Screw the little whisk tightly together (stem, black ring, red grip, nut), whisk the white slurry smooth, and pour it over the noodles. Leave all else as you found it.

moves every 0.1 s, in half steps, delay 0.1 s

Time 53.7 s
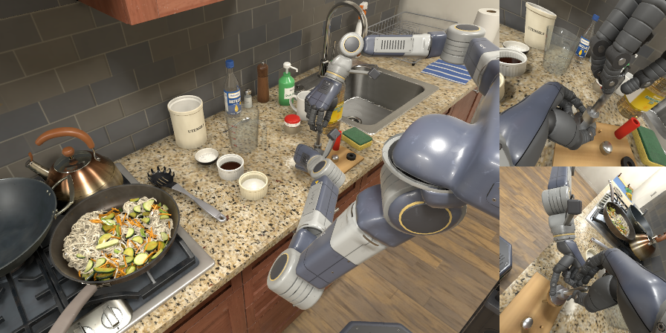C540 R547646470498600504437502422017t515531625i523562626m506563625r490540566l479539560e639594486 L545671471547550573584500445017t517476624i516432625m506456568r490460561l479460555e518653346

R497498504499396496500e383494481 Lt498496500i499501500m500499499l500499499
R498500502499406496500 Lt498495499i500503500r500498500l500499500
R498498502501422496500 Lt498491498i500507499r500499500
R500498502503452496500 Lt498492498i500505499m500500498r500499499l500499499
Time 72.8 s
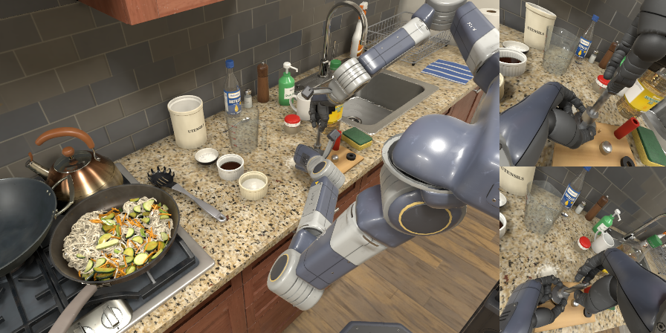C540 R546646471500600500462500593013t513532623i524560625m505560625r490543556l478542551e620565480 L545671471547549573584500445016t518475625i516432625m506456569r490459561l479460555e518653345

R502500498500412500500m500499500e598556524 Lt497500499m500500502r500500502l500500502
R502500500498420500500 Lm500500502
R502500500498426500500 Lt497499499i499499500
R500500500500430500500 Lt498494499i500503499m499500500
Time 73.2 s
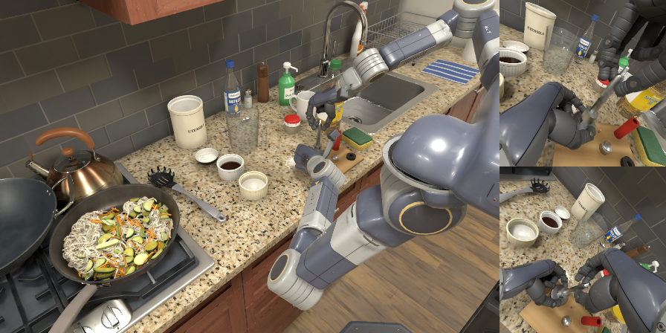C540 R546646470501600500413501549012t513533623i523560625m505560625r490543556l478542551e640574484 L545671471547549573584501445017t518476624i516431625m506456571r490459563l479460558e518653345

R500500500500432502500 Lt498489498i500507498m500500497r499500498l500500498
R502500500500434502500i500502500m500502500r500499501l500499501 Lt499484496i501513497r500500497
R502500500502432500500e509546505 Lt499483496i501514497m500500497l501499498
R502500500502428498500 Lt499484496m500500497r500500497l501499498
